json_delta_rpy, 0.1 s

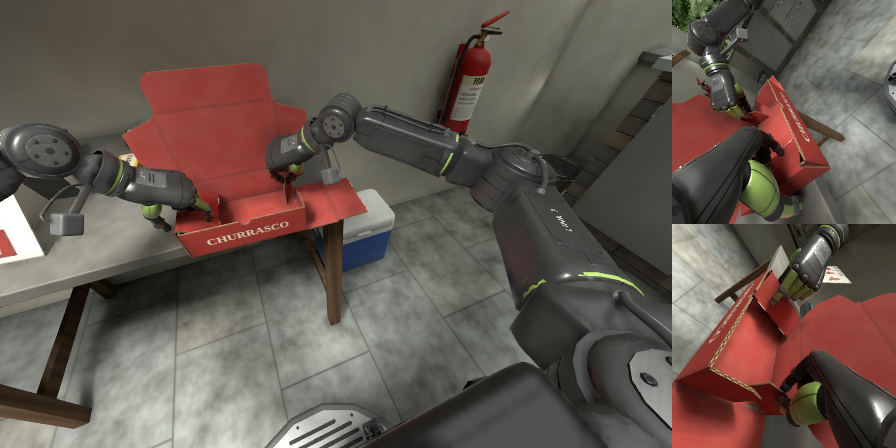R 603 -108 63, 43 -4 -90, 29 95 9, 0, tips 15 42 123, 17 53 124, 6 45 63, -10 43 56, -22 41 51. L 540 110 62, 26 5 -96, -1 100 5, 41, tips 15 -9 125, 14 -85 125, 6 -44 74, -10 -40 65, -21 -39 59. Base. Camera 96 -30 425, 65 -26 -72, -38 -93 0

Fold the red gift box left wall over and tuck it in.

{"left": {"position": {"x": 0.8, "y": -0.4, "z": -0.8}, "rotation": {"roll": 1.9, "pitch": -0.2, "yaw": -0.4}, "grip": 0.41, "thumb": {"thumb_x": 0.2, "thumb_y": -1.1, "thumb_z": -0.3}, "index": {"index_x": 0.5, "index_y": 1.2, "index_z": 0.5}}}
